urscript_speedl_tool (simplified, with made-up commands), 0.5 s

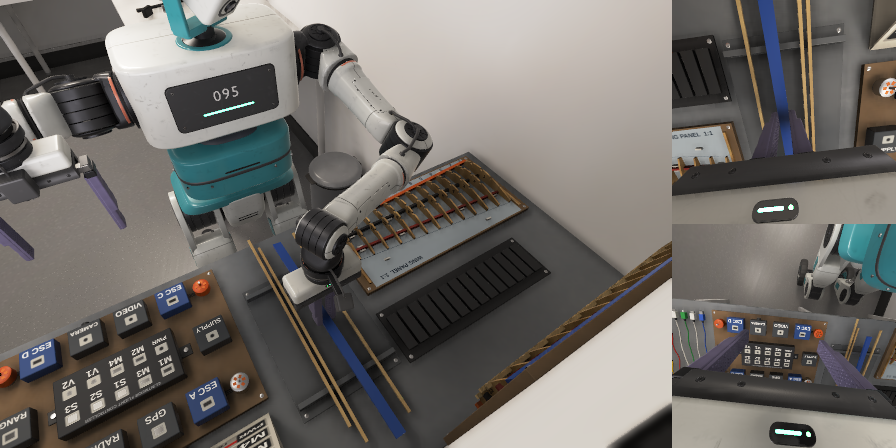R -425 483 374, 0 100 0, 88 0 47, 128. L -19 684 332, 0 100 -1, -85 -1 -53, 19. Base. Camera 1535, 1 77 64, 100 -1 0

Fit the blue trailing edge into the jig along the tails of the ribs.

right: speedl(in_tool([0.000, 0.000, 0.000, 0.00, 0.00, 0.00]), a=5)
right: rq_move(0)
left: speedl(in_tool([-0.028, -0.213, -0.035, 0.00, -0.01, 0.93]), a=5)
left: rq_move(255)
set_base([0.000, 0.000, 0.000])
